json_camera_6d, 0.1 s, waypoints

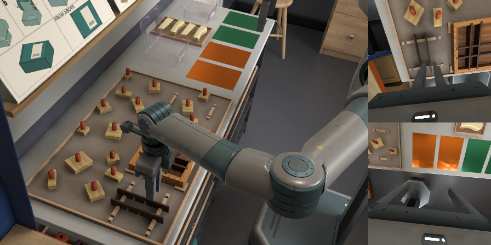R 301 -380 1505, -8 74 66, 40 -58 70, 128. L -84 187 1102, -8 75 66, 35 -60 72, 22. Base. Camera 953, 8 -74 -66
{"right": {"position": [0.301, -0.380, 1.505], "rotation": [-0.911, -0.324, 0.255, 0.405, -0.585, 0.703], "gripper": 0.128}, "left": {"position": [-0.084, 0.187, 1.102], "rotation": [-0.933, -0.290, 0.213, 0.350, -0.601, 0.719], "gripper": 0.022}, "base": [0.000, 0.000, 0.000]}

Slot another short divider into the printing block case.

{"right": {"position": [0.301, -0.380, 1.506], "rotation": [-0.911, -0.325, 0.255, 0.405, -0.584, 0.704], "gripper": 0.128}, "left": {"position": [-0.086, 0.205, 1.119], "rotation": [-0.936, -0.287, 0.203, 0.341, -0.606, 0.719], "gripper": 0.022}, "base": [0.000, 0.000, -0.001]}
